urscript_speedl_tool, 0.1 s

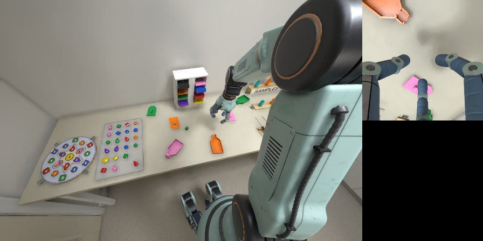R 215 526 432, -2 100 0, -23 -1 97, 46, tips 0 -31 147, 27 15 147, -27 16 147. Base. Camera 612, 0 79 61, 100 0 0

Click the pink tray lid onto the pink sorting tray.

speedl(in_tool([-0.227, 0.105, 0.036, 0.01, 0.00, 0.46]), a=5)
rq_move(173)
set_thumb([0.000, 0.000, 0.000])
set_index([0.000, 0.000, 0.000])
set_middle([0.000, 0.000, 0.000])
set_base([0.000, 0.000, 0.00])
